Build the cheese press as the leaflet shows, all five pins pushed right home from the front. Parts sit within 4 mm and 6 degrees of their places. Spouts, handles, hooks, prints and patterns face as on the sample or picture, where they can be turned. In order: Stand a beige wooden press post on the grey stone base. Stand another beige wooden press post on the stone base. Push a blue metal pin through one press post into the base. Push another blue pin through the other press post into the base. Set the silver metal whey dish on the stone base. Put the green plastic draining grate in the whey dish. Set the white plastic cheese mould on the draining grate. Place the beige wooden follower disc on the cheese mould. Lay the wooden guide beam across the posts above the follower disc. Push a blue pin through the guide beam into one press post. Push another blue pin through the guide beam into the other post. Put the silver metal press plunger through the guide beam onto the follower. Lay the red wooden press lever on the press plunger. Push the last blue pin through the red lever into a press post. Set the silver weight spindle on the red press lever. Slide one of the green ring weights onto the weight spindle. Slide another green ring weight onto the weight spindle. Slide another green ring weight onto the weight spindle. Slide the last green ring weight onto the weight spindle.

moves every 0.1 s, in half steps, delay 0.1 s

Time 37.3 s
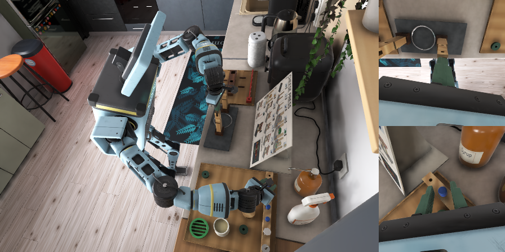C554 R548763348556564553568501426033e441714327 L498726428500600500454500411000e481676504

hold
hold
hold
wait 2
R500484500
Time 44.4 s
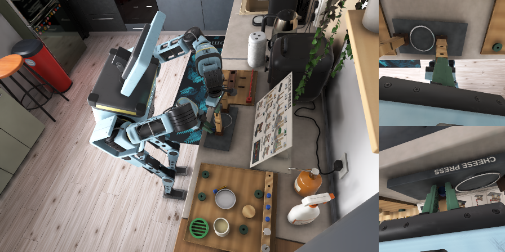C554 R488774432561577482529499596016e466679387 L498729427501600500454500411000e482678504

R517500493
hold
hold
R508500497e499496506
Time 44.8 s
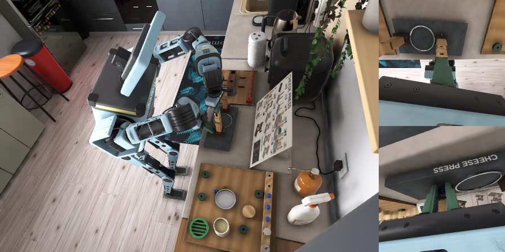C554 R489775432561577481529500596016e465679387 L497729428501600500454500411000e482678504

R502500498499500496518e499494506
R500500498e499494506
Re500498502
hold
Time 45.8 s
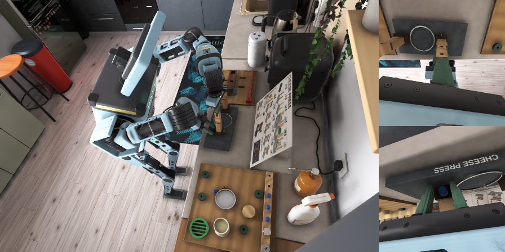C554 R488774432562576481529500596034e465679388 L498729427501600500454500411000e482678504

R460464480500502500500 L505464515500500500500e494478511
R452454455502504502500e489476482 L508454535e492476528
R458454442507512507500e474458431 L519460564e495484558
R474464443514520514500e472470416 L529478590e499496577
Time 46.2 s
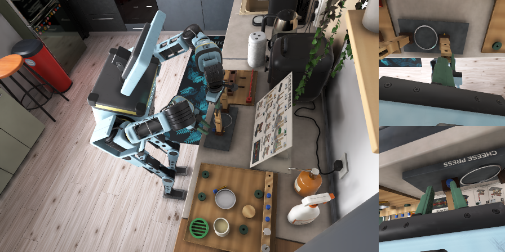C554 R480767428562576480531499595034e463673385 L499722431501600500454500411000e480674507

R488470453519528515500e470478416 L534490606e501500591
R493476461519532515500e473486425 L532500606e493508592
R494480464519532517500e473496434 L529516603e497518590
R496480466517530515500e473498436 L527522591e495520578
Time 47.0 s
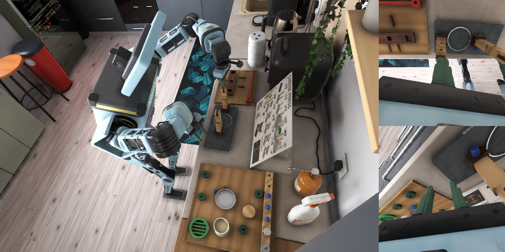C554 R476756410536592482568488573034e450667353 L510725466500600500454500411000e479678537

R496480466519530515500
R501482467519530515500
R504484465518530513500
R508486462520530511500
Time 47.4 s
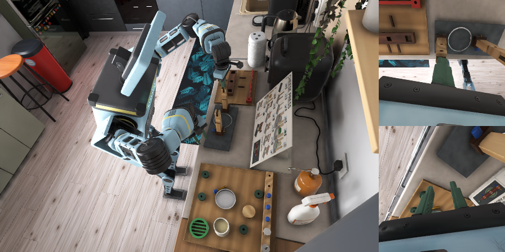C554 R475752404523596487582488556034e442669341 L510726466500600500454500411000e479679537

R512486462522532510500
R514488461522530510500
R517490459522530509500
R523492456521532507500
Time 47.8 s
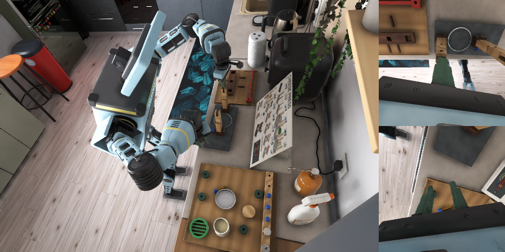C554 R477748395512599500594489531034e434674330 L510726466500600500454500411000e479679537

R527496455521532505500e464524466
R531498454523530502500e464526467
R536498451522530500500e467526471
R542498448522532498500
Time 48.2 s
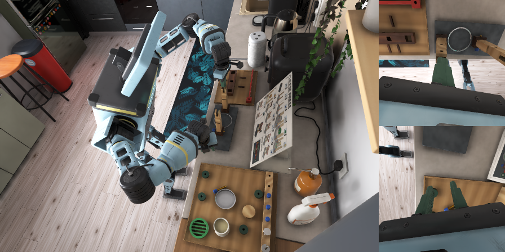C554 R483747386510598515599489506034e426680321 L510726466500600500454500411000e479679537

R544504448522532498500
R548506447522530496500
R552508445521530494500
R556510444521532492500
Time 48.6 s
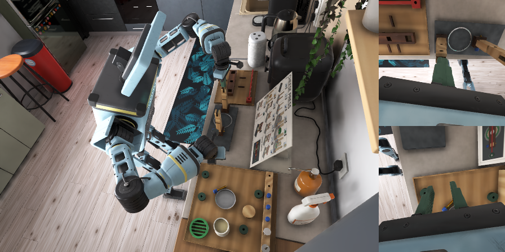C554 R493747375516595528598489481034e420686316 L510726466500600500454500411000e479679537

R559512441521532490500
R561512441521530490500
R563514441521530490500e499518496
R563514441520530488500e506518499
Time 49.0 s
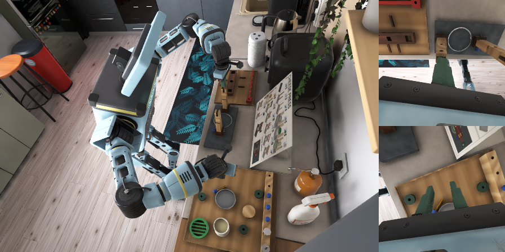C554 R506749362529588538590489457034e418693314 L510726466500600500454500411000e479679537

R565512438520532488500e510520500
R563514439520532488500
R563512439520530488500
R563512439518530489500
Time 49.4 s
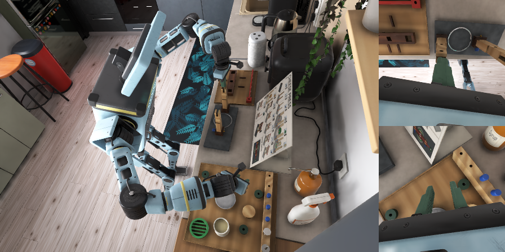C554 R520751349545579543577491436034e420697314 L510726466500600500454500411000e479679537

R565512438518530489500
R561512441521530490500
R547510454517524491500
R533506466511518494500
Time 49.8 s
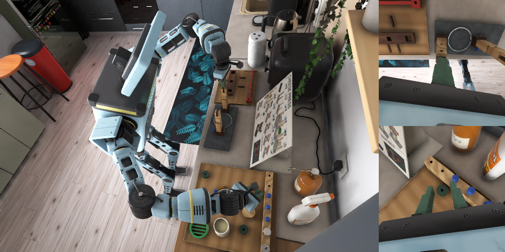C554 R534754336559568543560498420034e425703316 L510726466500600500454500411000e479679537

R519502483 L498500500
hold
R500500500500500498500
hold
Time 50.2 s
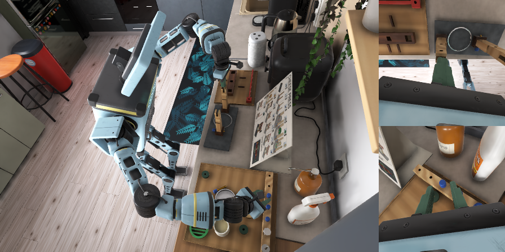C554 R539755332564564541554500416034e427706317 L509726466500600500454500411000e479679537

hold
hold
R499500494 L501500496 B500502500
R498500488 L500500488 B500505500
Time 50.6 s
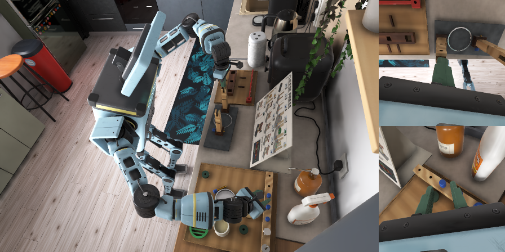C554 R538755332565564541554500416034e427706317 L510726465500600500454500411000e479679537

R497500482 L497500482 B500509500
R497500480 L496500478 B500512500
R496498478 L496500478 B500513500
R496498478 L498500478 B500512500
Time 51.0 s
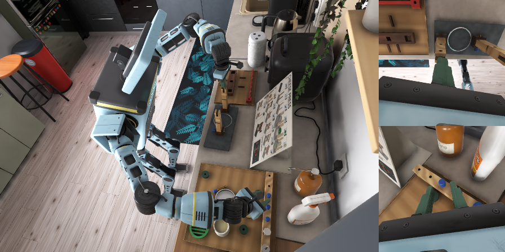C554 R538755331565564541553500416034e427706320 L509726465500600500454500411000e481679538

R497500480 L499500480 B500510500
R497502484 L497500484 B500507500
hold
hold
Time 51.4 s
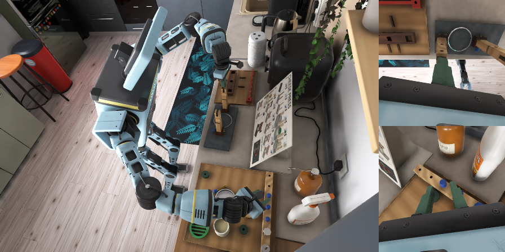C554 R538755332565564541554500416034e428707324 L510726466500600500454500411000e482679539

hold
R506508501502498500500
R513516506504498499500
R518522511504498499500
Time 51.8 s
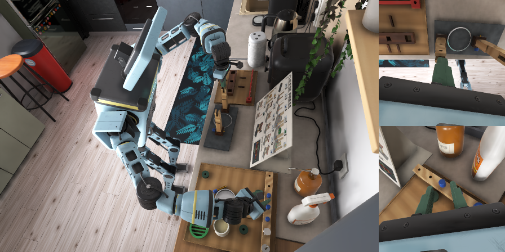C554 R539756332565563542554501416034e428708325 L509726465500600500454500411000e482679538

R520524513504498501500
R520524511
R518522511
R514516510
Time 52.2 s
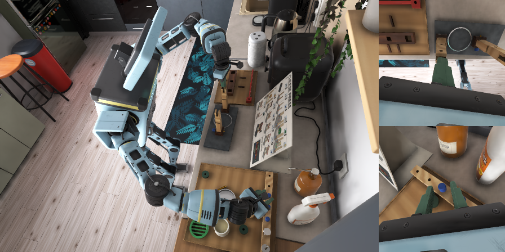C554 R543761334564563545555503417034e434711328 L510726465500600500454500411000e482679538

R512514508
R507508505
hold
hold
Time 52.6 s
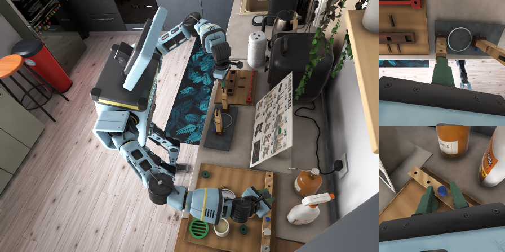C554 R545763336564563545555503416034e437713330 L510726465500600500454500411000e482679538

R500500498500500500466
hold
hold
hold
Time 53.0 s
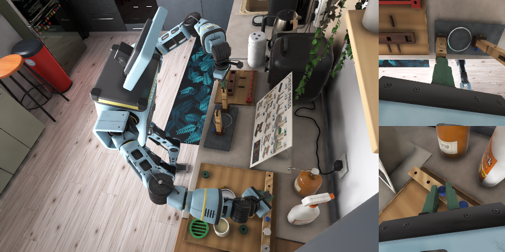C554 R545763336564563545555503417016e437713330 L509726465500600500454500411000e482679538

hold
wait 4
Re498510498
hold
Re496520499
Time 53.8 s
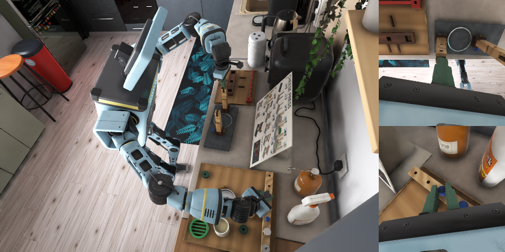C554 R545763336564563544555503417016e437714330 L509726465500600500454500411000e482679538

hold
R500502500e496520501
Re496524503
R500496502 L500498500
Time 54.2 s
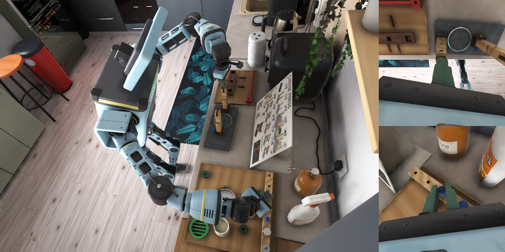C554 R545763335564563544555503416016e436718330 L509726465500600500454500411000e482679538

R500480502 L500490498
R500458500 L500490500
R500436500 L500500500
R493430507498496500500 L500510500
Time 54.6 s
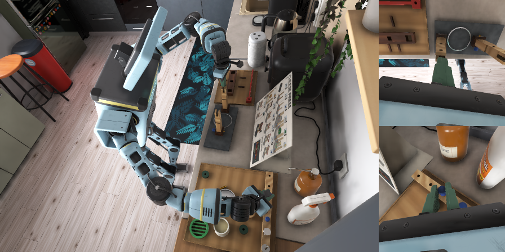C554 R545757335564563544555503416016e435718329 L509724465500600500454500411000e482678538

R477438520492490503500
R457454536487482506500
R440474551483474507500 L500500500
R429490561481470509500
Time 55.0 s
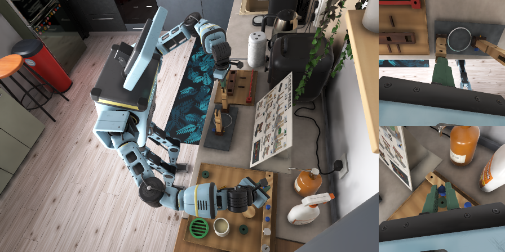C554 R539745341558568545563498422016e431711326 L510726465500600500454500411000e482679538

R425498563479470510500
R425498563479468510500
R425498561480468512500
R425498561478468512500
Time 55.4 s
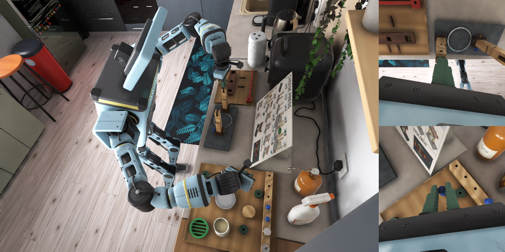C554 R522745354543578545579492439016e422707322 L510726465500600500454500411000e482679538

R427496561477468510500
R427496561479468510500
R427496561479468510500
R429496561479468510500
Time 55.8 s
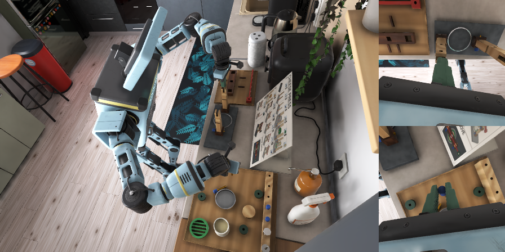C554 R506744367528588539591489461016e419705320 L510726465500600500454500411000e482679538

R431496562477468510500
R438500563477470508500e515480508
R442502565477470506500
R448504564476468504500
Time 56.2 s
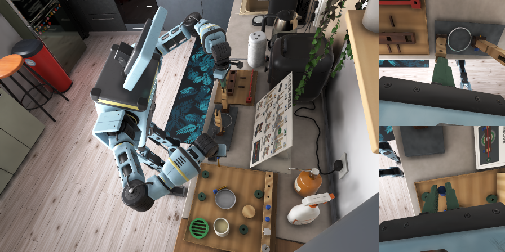C554 R492744380515595528598489485016e420702321 L510726465500600500454500411000e482679538

R452508565478470502500
R459510568478470500500
R463510569478468500500
R469512570477468498500
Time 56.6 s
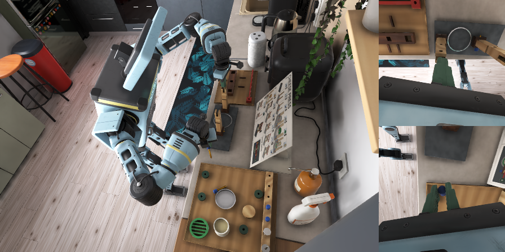C554 R481746394510599513599489510016e428699325 L510726465500600500454500411000e482679538

R473516571477468496500e564478546
R480518572479468493500e568476557
R486518573480468491500
R490520575480470489500
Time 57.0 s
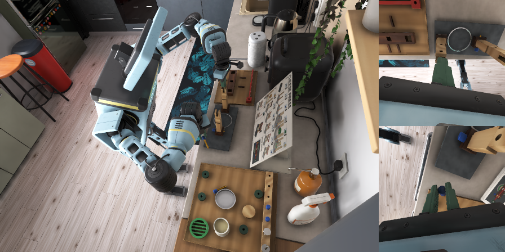C554 R476749410512599499593489535016e442695335 L510726465500600500454500411000e482679538

R494522574480470489500
R498524575480470487500
R504526574482468487500
R509528576482468487500
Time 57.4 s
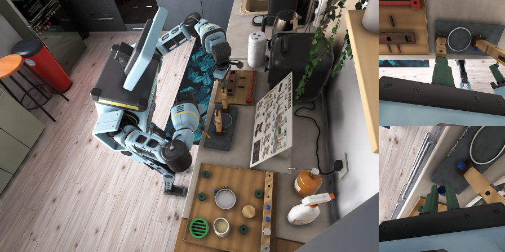C554 R475754426522597488581488557016e457693353 L510726465500600500454500411000e482679538

R511528575481470485500e545496600
R511528575483470483500e536494606
R511526577483468483500
R511528577481468485500
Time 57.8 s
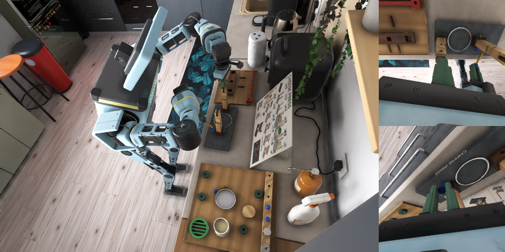C554 R477760442537591482565489575016e467692375 L510726465500600500454500411000e482679538

R513528577481470485500
R513526577483470485500
R511526577483468485500
R515526577483470485500
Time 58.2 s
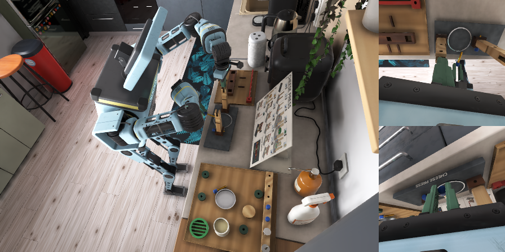C554 R479766459551583480545494589016e470694397 L510726465500600500454500411000e482679538

R521530576486476486500
R523528567490482491500e494536562
R525524551495490495500e499552533
R519516529e500546514
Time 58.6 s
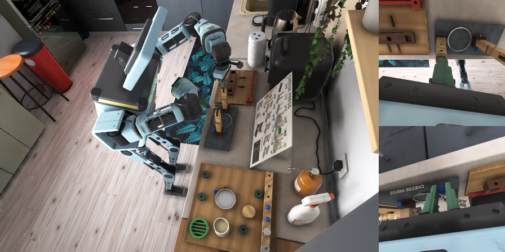C554 R484773474561577481529500596016e469698415 L510726465500600500454500411000e482679538

R510510511e501524504
hold
R500500500
hold
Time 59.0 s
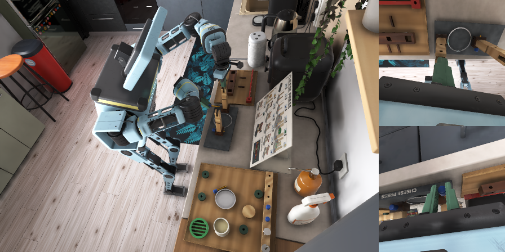C554 R486774477562576482529500596016e469704417 L510726465500600500454500411000e482679538

hold
R507500493 L502508502
R512500486 L502516502
R514500487 L502520502
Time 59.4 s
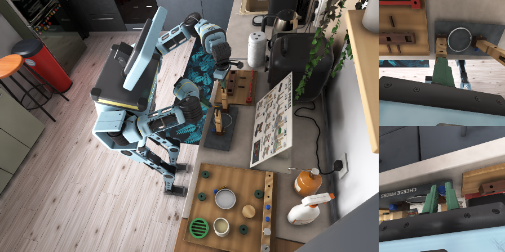C554 R486774476562576482529500596016e470704416 L510727466500600500454500411000e482679538

R514500489 L500518502
R513500494 L500516502
R513498496 L500516500
R513500496
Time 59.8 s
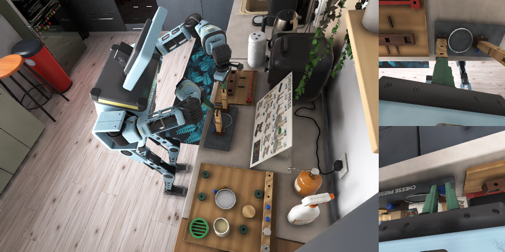C554 R489774474562576482529500596016e470703413 L510729466500600500454500411000e483681539

R515500495
R513500496500502500500
hold
hold
